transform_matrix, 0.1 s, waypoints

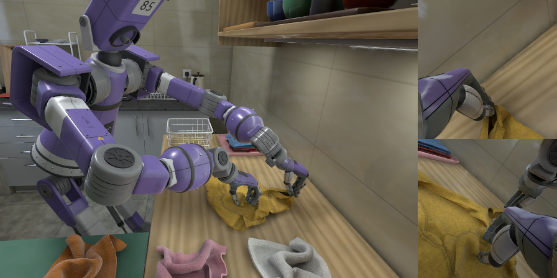R 546 19 29, 9 7 -99, 75 65 11, 25, tips 15 27 124, 21 67 126, 4 67 125, -13 67 122. L 707 88 53, 9 3 -100, -95 -30 -10, 0, tips 15 -38 125, 20 -50 126, 3 -47 126, -13 -47 122. Base. Camera 621 -664 528, -27 88 -38, 95 30 4
right matrix: -0.650 0.755 0.088 0.546 0.760 0.646 0.074 0.019 -0.001 0.115 -0.993 0.029; gripper: 0.025; thumb: 0.015 0.027 0.124; index: 0.021 0.067 0.126; middle: 0.004 0.067 0.125; ring: -0.013 0.067 0.122
left matrix: 0.299 -0.950 0.095 0.707 -0.954 -0.297 0.028 0.088 0.001 -0.099 -0.995 0.053; gripper: 0.000; thumb: 0.015 -0.038 0.125; index: 0.020 -0.050 0.126; middle: 0.003 -0.047 0.126; ring: -0.013 -0.047 0.122
base: 0.000 0.000 0.000

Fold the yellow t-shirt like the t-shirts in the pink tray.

right matrix: -0.650 0.755 0.082 0.547 0.760 0.646 0.076 0.020 0.004 0.112 -0.994 0.029; gripper: 0.018; thumb: 0.015 0.030 0.124; index: 0.021 0.062 0.126; middle: 0.004 0.063 0.125; ring: -0.013 0.063 0.122
left matrix: 0.299 -0.950 0.095 0.707 -0.954 -0.298 0.028 0.088 0.001 -0.099 -0.995 0.053; thumb: 0.017 -0.061 0.115; index: 0.019 -0.038 0.120; middle: 0.005 -0.040 0.122
base: 0.000 0.000 -0.001
